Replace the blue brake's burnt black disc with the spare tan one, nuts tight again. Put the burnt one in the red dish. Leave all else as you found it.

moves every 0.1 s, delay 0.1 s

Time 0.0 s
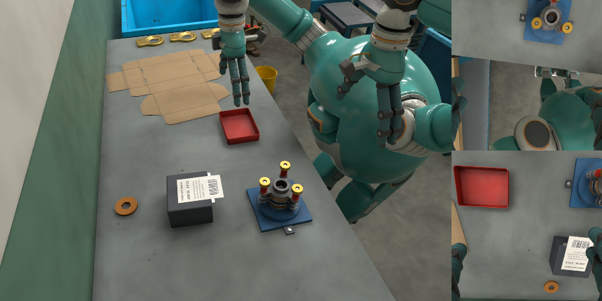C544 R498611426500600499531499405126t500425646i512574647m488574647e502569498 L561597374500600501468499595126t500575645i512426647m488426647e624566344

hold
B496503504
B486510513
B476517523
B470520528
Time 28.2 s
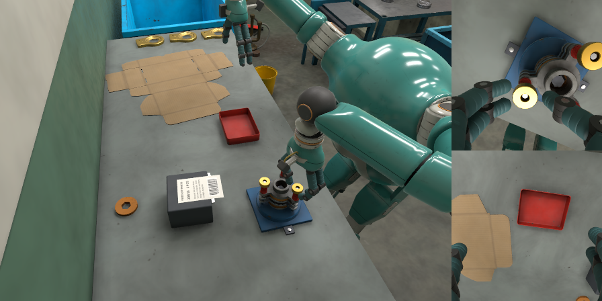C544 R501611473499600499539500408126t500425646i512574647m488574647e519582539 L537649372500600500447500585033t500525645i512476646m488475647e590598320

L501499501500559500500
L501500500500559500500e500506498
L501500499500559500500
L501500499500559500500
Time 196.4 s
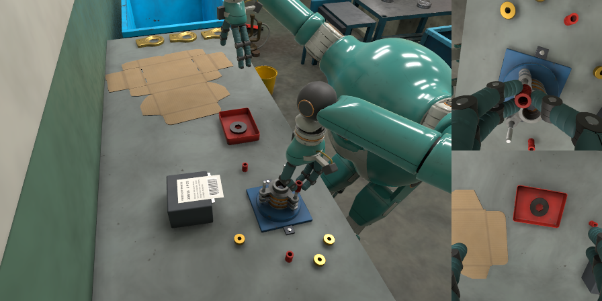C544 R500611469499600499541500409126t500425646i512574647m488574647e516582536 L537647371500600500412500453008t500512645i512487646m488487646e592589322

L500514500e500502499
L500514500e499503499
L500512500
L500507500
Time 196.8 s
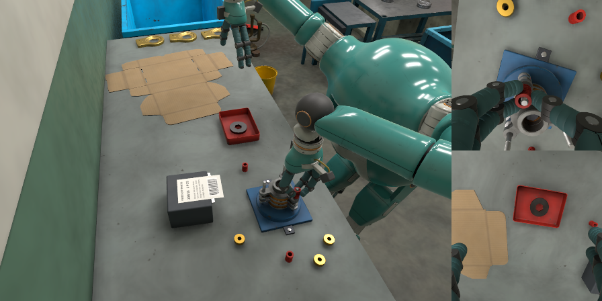C544 R500611469499600499541500409126t500425646i512574647m488574647e516582536 L537653371500600500412500453008t500512645i512488646m488487646e592590321

hold
hold
hold
Lt500497499i500502499m500503499
Lt500499500i500500501m500500501
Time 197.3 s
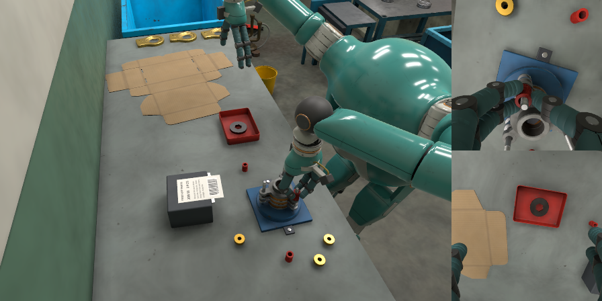C544 R500611469499600499541500409126t500425646i512574647m488574647e516582536 L537654371500600500412500453008t500512645i512488646m488487646e592591321

Lt500502500i500498500m500498500
Lt500503500i500497500m500497500
Lt500504499i500496499m500496499
Lt500507500i500493500m500494500
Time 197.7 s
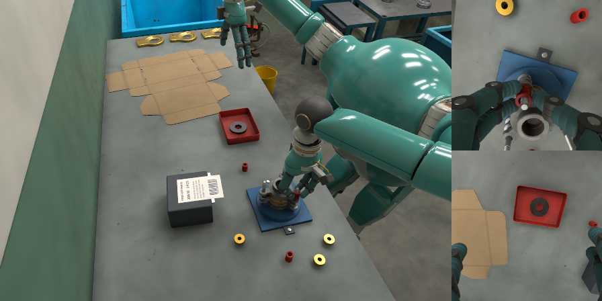C544 R500611469499600499541500409126t500425646i512574647m488574647e516582536 L537654371500600500412500453012t500515645i512486646m488484647e592591321

hold
Lt500505501i500496501
hold
hold
Li500499500
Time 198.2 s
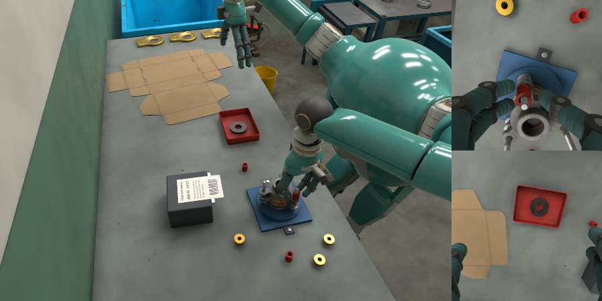C544 R500611469499600499541500409126t500425646i512574647m488574647e516582536 L537654371500600500412500453025t500522646i512480646m488479647e592591321

hold
L500495500
L500488500
L499482501
L499478502
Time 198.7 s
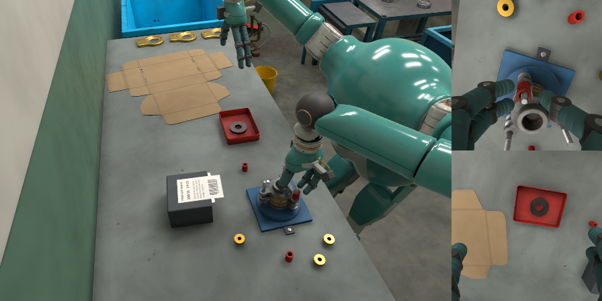C544 R500611469499600499541500409126t500425646i512574647m488574647e516582536 L537650371500600500412500453025t500522646i512479646m488479647e592590321

L495480508500501500500t500501500i500499500m500499500
L488487517500503500500
L479493527500505500500
L473497536500506500500t500501500
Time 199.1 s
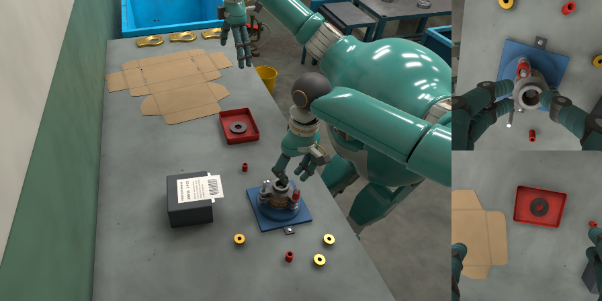C544 R500611469499600499541500409126t500425646i512574647m488574647e516582536 L533643376500600500410500456027t500522646i512478646m488478647e589587324

L471500541500507500500e461495530
L470500542500508500500e463496533
L470501541500508500500e465498535
L471505541501507500500
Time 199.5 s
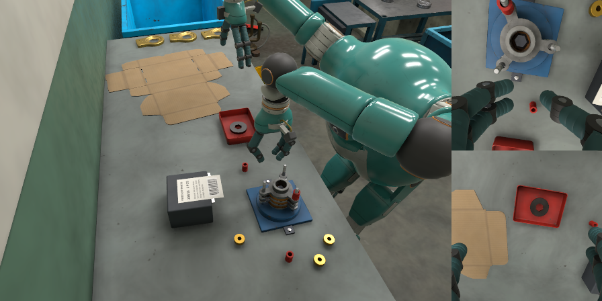C544 R500611469499600500541500409126t500425646i512574647m488574647e516581536 L520643394501600500406500466028t500523646i512478646m488478647e572585337

L473512538501506501500
L477524532500506501500
L483533523500504501500
L490540514500503501500
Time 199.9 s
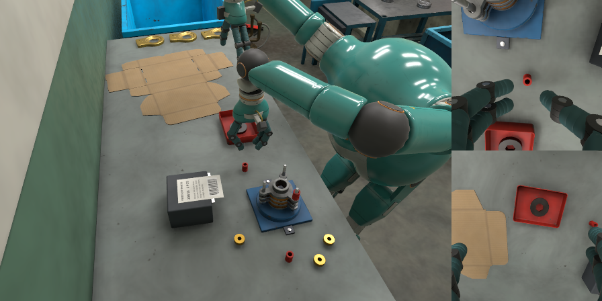C544 R500611469499600499541500409126t500425646i512574647m488574647e516581536 L509650410501600500403500475028t500523646i512478646m488478647e558589352

L495537507
L498528502
L500516500501500500500
hold
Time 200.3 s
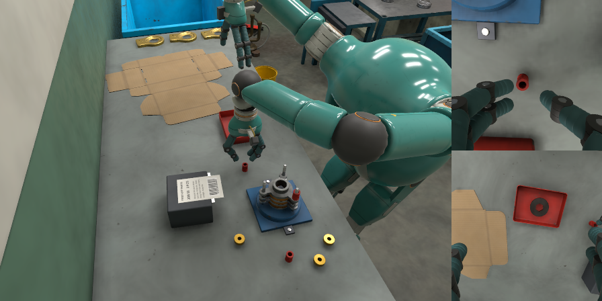C544 R500611469499600499541500409126t500425646i512574647m488574647e516581536 L507664412500600500403500477028t500523646i512478646m488478647e553596355

hold
hold
hold
L501506500
L501511500
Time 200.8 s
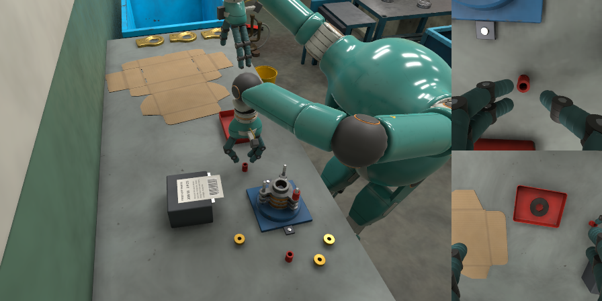C544 R500611469499600499541500409126t500425646i512574647m488574647e516581536 L507665412500600500403500477028t500523646i512478646m488478647e553597355

L501514500
L501514500t500495500i500504500m500505500
L500513500t500494500i500511500m500506500
L500509500i500510500
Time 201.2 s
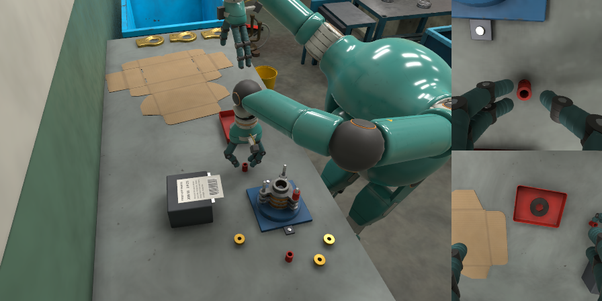C544 R500611469499600499541500409126t500425646i512574647m488574647e516581536 L507671412500600500403500477027t500522646i512478646m488479647e553600354

L500505500t500494500i500505500m500506500
Lt500497500m500503500
Lt500496499i500502499m500504499
Lt500497500i500502500m500503500
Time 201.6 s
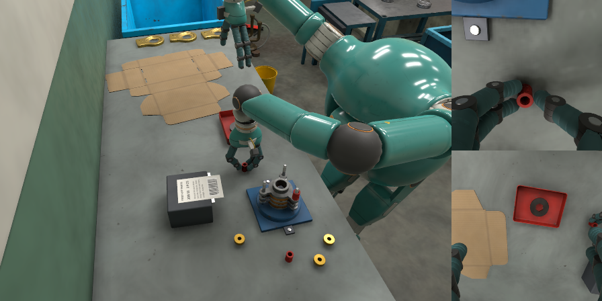C544 R500611469499600499541500409126t500425646i512574647m488574647e516581536 L507673412500600500403500477012t500515646i512487647m488485647e552601354

Lt500496499m500503499
Lt500493497i500505498m500505498
Lt500490496i500507497m500507497
Lt500491496
